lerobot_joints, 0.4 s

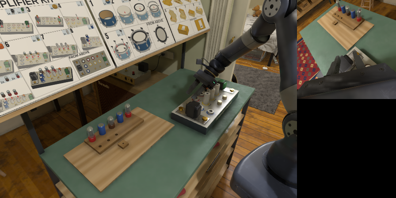R joints 19 41 90 50 65 57, 522 6 164, 16 68 -72, 97 -24 -2, 41. Torso joints 542. Base. Camera -27 611 647, 71 -46 -54, -56 -83 -2
{"j1.pos": 18.9, "j2.pos": 41.5, "j3.pos": 89.9, "j4.pos": 49.9, "j5.pos": 65.2, "j6.pos": 56.7, "grip.pos": 37, "t1.pos": 541.6, "forward.pos": 0.0, "left.pos": 0.0, "turn_left.pos": 0.0}

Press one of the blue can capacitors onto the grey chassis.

{"j1.pos": 2.1, "j2.pos": 38.9, "j3.pos": 97.1, "j4.pos": 60.8, "j5.pos": 45.6, "j6.pos": 66.6, "grip.pos": 37, "t1.pos": 541.6, "forward.pos": 0.0, "left.pos": -0.1, "turn_left.pos": 0.0}
